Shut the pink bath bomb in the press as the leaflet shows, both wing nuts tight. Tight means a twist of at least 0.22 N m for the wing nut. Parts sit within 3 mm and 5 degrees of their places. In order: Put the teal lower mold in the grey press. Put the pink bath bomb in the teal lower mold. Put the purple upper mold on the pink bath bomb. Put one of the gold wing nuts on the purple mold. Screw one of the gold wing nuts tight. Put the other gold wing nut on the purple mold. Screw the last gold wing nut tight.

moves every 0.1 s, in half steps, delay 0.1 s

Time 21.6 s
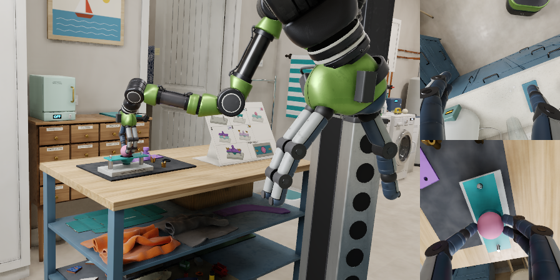C511 R425585640500600500557500418041t500470645i512528646m488528646e521534627 L538537361500600501597500524126t500575645i512426647m488426647e551478438

R503512504
R503512504
R502512502
R502512502
hold
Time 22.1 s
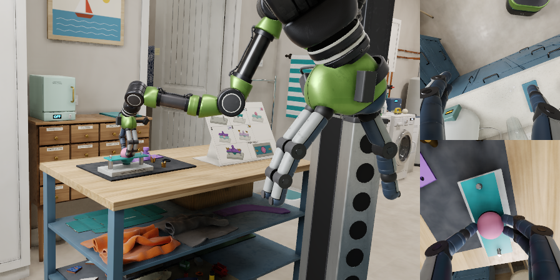C511 R425588640500600500557500418041t500470645i512528646m488528646e522534627 L538536361500600500597500524126t500575645i512426647m488426647e551478438

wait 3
R500500502t500503500i500498500m500497500
Rt500499500i500499500m500499500
Rt500498500i500502500m500502500
Rt500497500i500503500m500503500
Rt500496500i500505500m500505500
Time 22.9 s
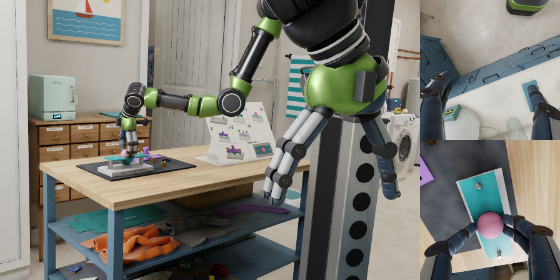C511 R425589640500600500557500418042t500469646i512528646m488529647e522534627 L538536361500600500597500524126t500575645i512426647m488426647e551478438

hold
R503500504i500503500
Ri500502500
R503486504
R503462506
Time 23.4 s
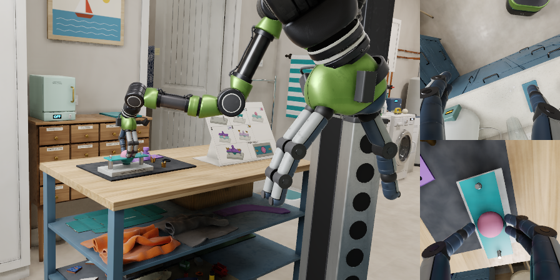C511 R425589640500600500557500418051t500465646i512533646m488533647e522534627 L538536361500600500597500524126t500575645i512426647m488426647e551478438

R505450526t500505500i500496500m500495500
R510452563
R515472599500502500500t500505500i500495500m500495500
R520494622500504500500t500504500i500496500m500496500
R522512632t500503499i500498500
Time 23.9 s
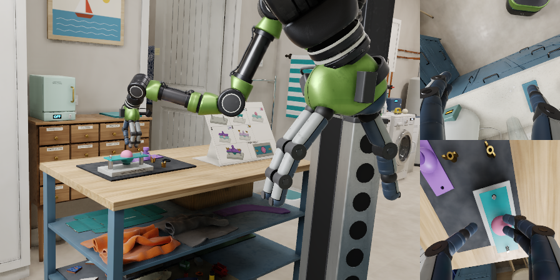C511 R427581651500600500556500417042t500470646i512529646m488529647e522534630 L538537361500600501597500524126t500575645i512426647m488426647e551478438

R523520636500504500500t500502500i500498500
R523522638t500503500i500498500m500498500
R523522636t500500501i500499500m500499500
R522522634500502502500
R521522628t500499500
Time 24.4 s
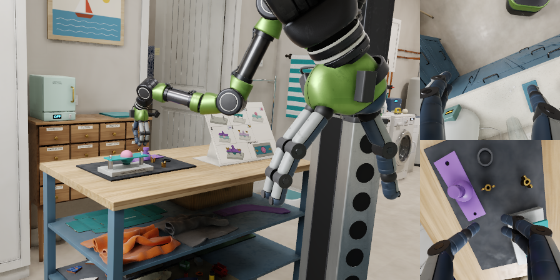C511 R431585679500600500555500416036t500473646i512527646m488526647e523534638 L538536361500600501597500524126t500575645i512426647m488426647e551478438

R518522611500504502500
R515522585
R511518555
R506510529
hold
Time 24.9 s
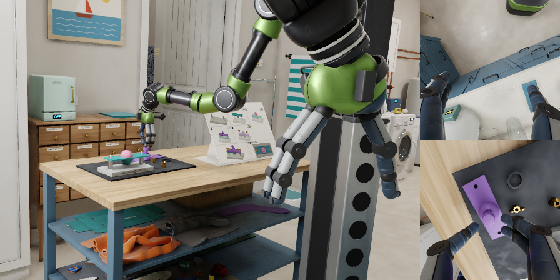C511 R435590699500600500553500415037t500473646i512527646m488526647e522532645 L538536361500600500597500524126t500575645i512426647m488426647e551478438

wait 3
R502500502
hold
hold
R502510502
R502522502
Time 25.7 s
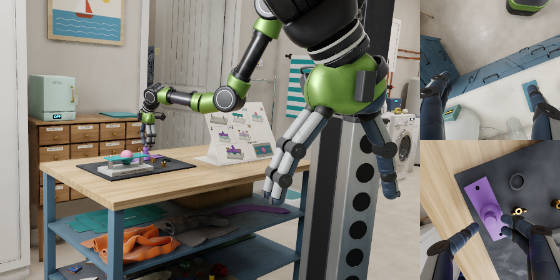C511 R435590699499600500553500415037t500473646i512527646m488526647e522532645 L538536361500600500597500524126t500575645i512426647m488426647e551478438

R502528502
R500528502
R500518502
hold
R502502502500500500500
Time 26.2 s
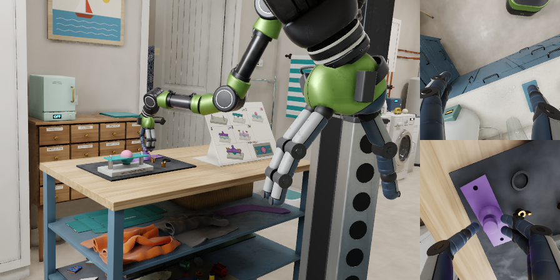C511 R435595699500600500553500415037t500473646i512527646m488526647e521532645 L538536361500600500597500524126t500575645i512426647m488426647e551478438

Rt500504500i500497500m500496500
Rt500512500i500489500m500488500
Ri500489500
Rt500501500i500499500m500499500
Rt500503498i500499499m500499499
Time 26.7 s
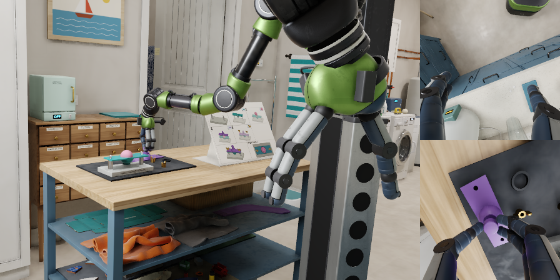C511 R435595699500600500553500415019t500481646i512518646m488518647e521532645 L538536361500600500597500524126t500575645i512426647m488426647e551478438

Rt500507496i500497498m500495497
Rt500515495i500489497m500488497
Rt500511497i500492498m500491498
Rm500491498
Rt500507498i500495499m500493498
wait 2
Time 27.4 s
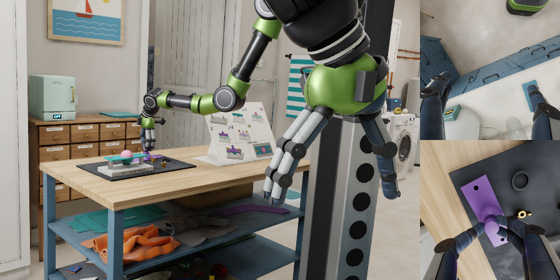C511 R435595699500600500553500415017t500483645i512517646m488517646e521532645 L538536361500600500597500524126t500575645i512426647m488426647e551478438

R500484502
R499464496
R497444472500502500500
R493434442500504498500
R487436413500506498500t500509497i500493498m500492497
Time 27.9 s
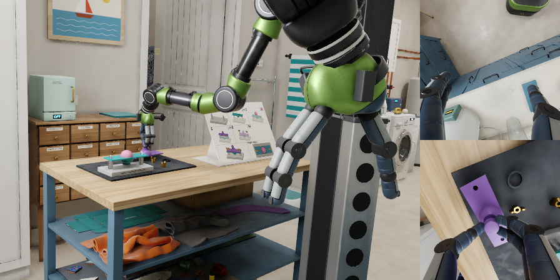C511 R434589696500600500552500415017t500483645i512517646m488517646e522532645 L538536361500600500597500524126t500575645i512426647m488426647e551478438

R483442391500506498500m500491497
R481448379498508498500t500511496i500492497m500490496
R482452375498508498500
R480452376498508500500i500491497m500489496
R482452375498508498500
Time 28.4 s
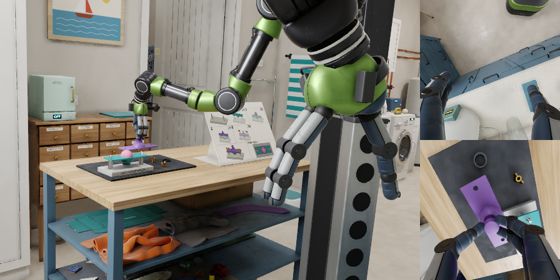C511 R430577672501600500548500412016t500484645i512517646m488517646e522533637 L538537361500600500597500524126t500575645i512426647m488426647e551478438

R480450376498508498500
R480454378498508498500
R482480387498508498500
R486506405
R492532438
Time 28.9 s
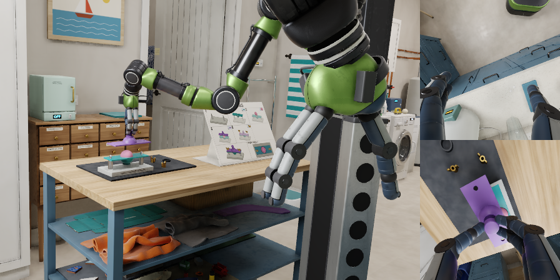C511 R425569646501600499543499410016t500484645i512517646m488517646e517532630 L538537361500600500597500524126t500575645i512426647m488426647e551478438

R497542472
R501532494
hold
hold
hold
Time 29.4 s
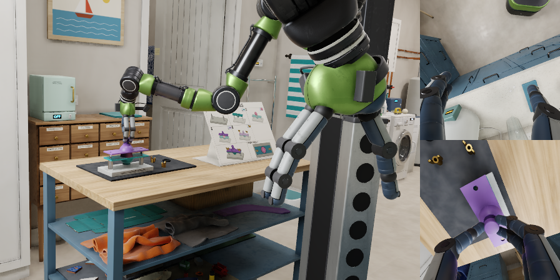C511 R424575640501600499542498409016t500484645i512517646m488517646e517532627 L538536361500600500597500524126t500575645i512426647m488426647e551479438

hold
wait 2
R501500504500502500500
R501502504
R501506504500504500500
R502508502
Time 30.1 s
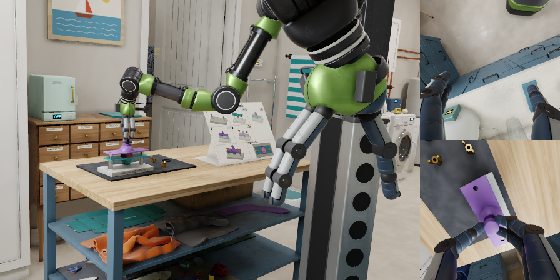C511 R424576640502600499541498409016t500484645i512517646m488517646e517532627 L538536361500600500597500524126t500575645i512426647m488426647e551478438

R502510502
R502512502
R503512504
R503512504
R503512504
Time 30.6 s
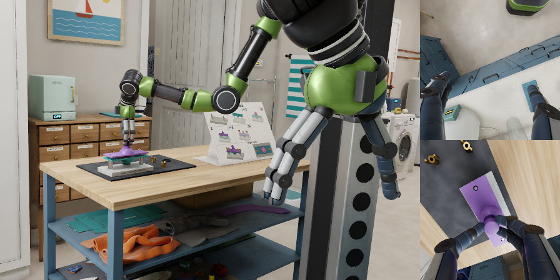C511 R425578640502600499540498409016t500484645i512517646m488517646e517532627 L538537361500600501597500524126t500575645i512426647m488426647e551478438

R500512502
R500510502
hold
hold
hold
Rt500506498i500496498m500495498
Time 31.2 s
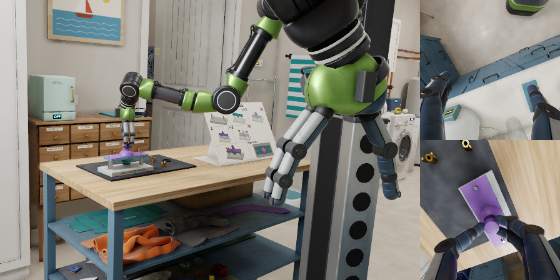C511 R424580640501600499540498409016t500484645i512517646m488517646e517532627 L538537361500600501597500524126t500575645i512426647m488426647e551478438

Rt500501500i500500501m500500501
Rt500498500i500502500m500502500
Rt500497500i500503500m500503500
Rt500496500i500504500m500504500
Rt500494500i500506500m500505500
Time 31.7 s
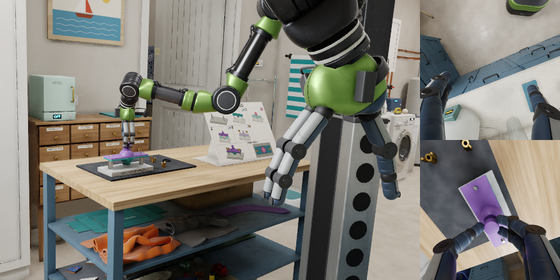C511 R424580640501600499540498409022t500480645i512520646m488520646e517532627 L538537361500600501597500524126t500575645i512426647m488426647e551478438

Rt500494500i500504500
Rm500503500
hold
hold
R503488504
R505464503500498500500
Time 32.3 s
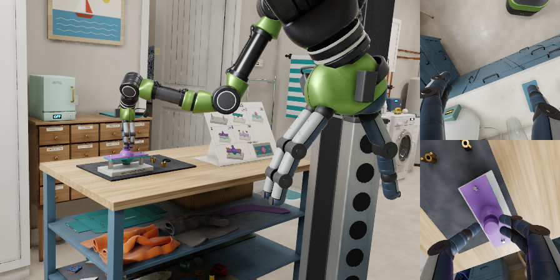C511 R424580640501600499540498409032t500475645i512524646m488524647e517532627 L538536361500600500597500524126t500575645i512426647m488426647e551478438

R520460517500490500500m500499500
R548478539500476500500t500503499i500498499m500496499
R575514559500464500500t500502501i500498501m500497500
R589542570500456502500t500502500i500499500
R592560574500454502500t500506499i500495500m500495499
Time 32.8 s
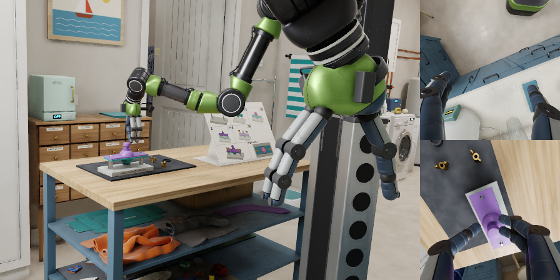C511 R433577646502600499553498416029t500476645i512523646m488521646e529537630 L537537361500600501597500524126t500575645i512426647m488426647e551479438

R594570575500454502500t500501500i500499500m500499500
R591570572500456502500t500505499i500496499m500496499
R587570571500456502500t500498501i500501501m500501501
R575562559500462502500t500503500i500497500m500498500
R558552546500472502500t500498501i500501501m500502501
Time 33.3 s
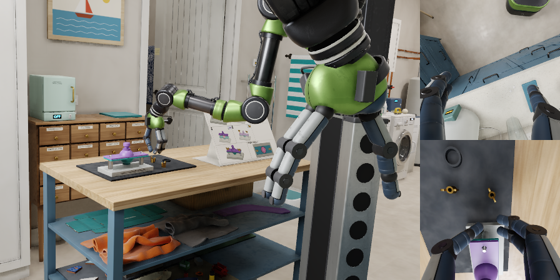C511 R450590660501600499577499436022t500480645i512520646m488519646e547540630 L538536361500600501597500524126t500575645i512426647m488426647e551478438

R536536530500484502500
R519520515500492502500
hold
hold
hold
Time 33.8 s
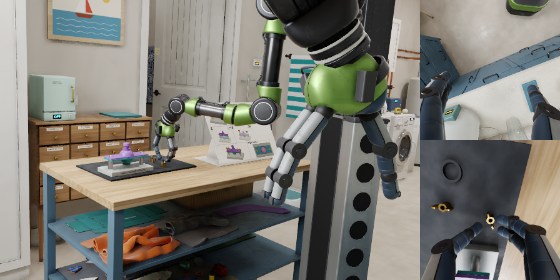C511 R458598666500600500584500446025t500479645i512520647m488520647e555540628 L538536361500600500597500524126t500575645i512426647m488426647e551478438

hold
hold
R501500504
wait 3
R502512502
R502524502
R502534502
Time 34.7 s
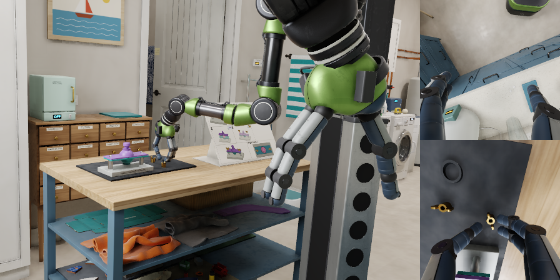C511 R458598666500600500584500446025t500478645i512520647m488520647e555540628 L538536361500600501597500524126t500575645i512426647m488426647e551478438

R500532502
R500522502
hold
hold
Rt500504500i500495500m500495500
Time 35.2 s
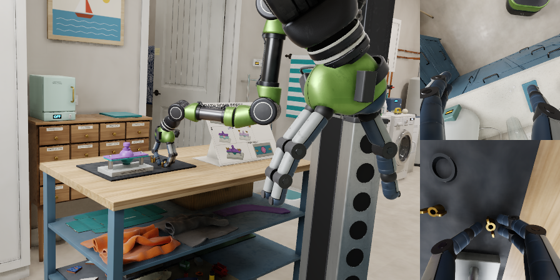C511 R458604666500600500584500446025t500478645i512520647m488520647e554540628 L538536361500600500597500524126t500575645i512426647m488426647e551478438

Rt500505500
Rt500505500i500494500m500494500
Rt500505500i500494500m500494500
Rt500505500i500494500m500494500
Rt500505500i500494500m500494500
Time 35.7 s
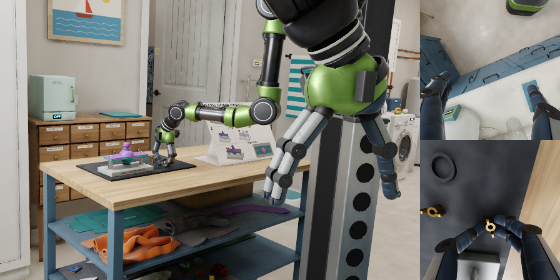C511 R458604666500600500584500446014t500484645i512515647m488514647e554540628 L538536361500600500597500524126t500575645i512426647m488426647e551478438

Rt500500499i500497500m500499500
Rt500503498i500497498m500496498
Rt500507497i500495497m500494497
Rt500510497i500494497m500493497
hold
